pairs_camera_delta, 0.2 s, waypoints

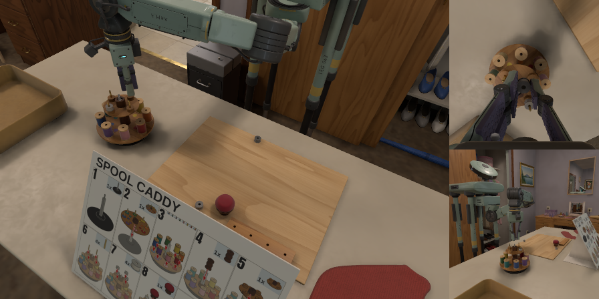R -268 -176 876, -4 67 74, 31 71 -63, 18. Base. Camera 709, 5 -68 -73

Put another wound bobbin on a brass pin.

position x=-42 y=-16 z=+4 rotation rx=-0.4 ry=+1.4 rz=+2.3 grip=-8 | base forward=-1 left=+0 turn_left=+0.0
